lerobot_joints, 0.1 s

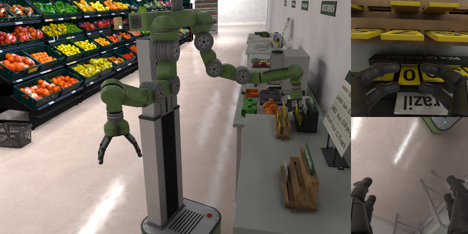R joints 81 0 81 32 121 147 -10, 159 -659 1066, 0 0 -100, 64 77 0, 126, tips 18 -74 147, 18 74 147, -18 74 147, -18 -74 147. L joints 27 20 41 38 39 -114 -61, 577 450 951, 10 3 -99, -31 95 0, 32, tips 18 24 131, 18 -24 131, -18 -24 131, -18 24 131. Torso joints 810. Base. Camera 930 -1438 1601, -51 79 -34, 85 53 -4
{"right_j1.pos": 80.6, "right_j2.pos": -0.2, "right_j3.pos": 80.6, "right_j4.pos": 31.9, "right_j5.pos": 120.7, "right_j6.pos": 147.1, "right_j7.pos": -10.3, "right_grip.pos": 100, "right_thumb_x.pos": 18.4, "right_thumb_y.pos": -73.8, "right_thumb_z.pos": 146.7, "right_index_x.pos": 18.4, "right_index_y.pos": 73.7, "right_index_z.pos": 146.7, "right_middle_x.pos": -18.4, "right_middle_y.pos": 73.7, "right_middle_z.pos": 146.7, "right_ring_x.pos": -18.4, "right_ring_y.pos": -73.7, "right_ring_z.pos": 146.7, "left_j1.pos": 27.5, "left_j2.pos": 20.5, "left_j3.pos": 40.7, "left_j4.pos": 37.8, "left_j5.pos": 38.6, "left_j6.pos": -114.0, "left_j7.pos": -61.5, "left_grip.pos": 25, "left_thumb_x.pos": 18.3, "left_thumb_y.pos": 24.1, "left_thumb_z.pos": 130.8, "left_index_x.pos": 18.4, "left_index_y.pos": -23.6, "left_index_z.pos": 130.5, "left_middle_x.pos": -18.4, "left_middle_y.pos": -24.5, "left_middle_z.pos": 130.8, "left_ring_x.pos": -18.4, "left_ring_y.pos": 24.4, "left_ring_z.pos": 130.7, "t1.pos": 810.5, "forward.pos": 0.0, "left.pos": 0.0, "turn_left.pos": 0.0}

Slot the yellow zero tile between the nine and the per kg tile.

{"right_j1.pos": 80.6, "right_j2.pos": -0.2, "right_j3.pos": 80.6, "right_j4.pos": 31.9, "right_j5.pos": 120.7, "right_j6.pos": 147.1, "right_j7.pos": -10.3, "right_grip.pos": 100, "right_thumb_x.pos": 18.4, "right_thumb_y.pos": -73.8, "right_thumb_z.pos": 146.7, "right_index_x.pos": 18.4, "right_index_y.pos": 73.6, "right_index_z.pos": 146.7, "right_middle_x.pos": -18.4, "right_middle_y.pos": 73.6, "right_middle_z.pos": 146.7, "right_ring_x.pos": -18.4, "right_ring_y.pos": -73.6, "right_ring_z.pos": 146.7, "left_j1.pos": 27.5, "left_j2.pos": 20.6, "left_j3.pos": 40.3, "left_j4.pos": 37.8, "left_j5.pos": 38.2, "left_j6.pos": -113.3, "left_j7.pos": -61.8, "left_grip.pos": 39, "left_thumb_x.pos": 18.3, "left_thumb_y.pos": 32.4, "left_thumb_z.pos": 131.9, "left_index_x.pos": 18.4, "left_index_y.pos": -33.0, "left_index_z.pos": 132.5, "left_middle_x.pos": -18.4, "left_middle_y.pos": -25.5, "left_middle_z.pos": 128.8, "left_ring_x.pos": -18.4, "left_ring_y.pos": 25.4, "left_ring_z.pos": 128.7, "t1.pos": 810.5, "forward.pos": 0.0, "left.pos": 0.0, "turn_left.pos": 0.0}
